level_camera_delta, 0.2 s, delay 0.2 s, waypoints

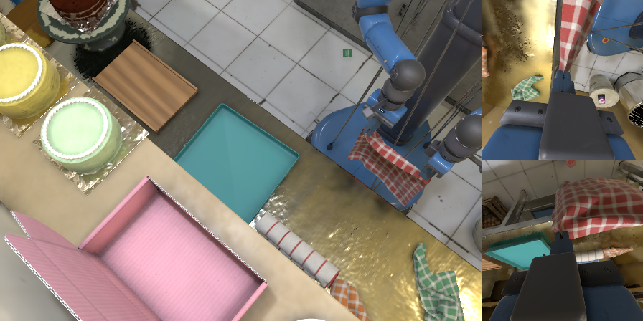R 308 1090 464, -20 96 -22, 73 -1 -69, 2. L 447 1090 331, -14 98 -14, 68 20 71, 2. Base. Camera 2078, -5 94 33, 100 5 0

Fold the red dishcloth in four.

R496543498509500492499 L498542497508500492499 B500500500
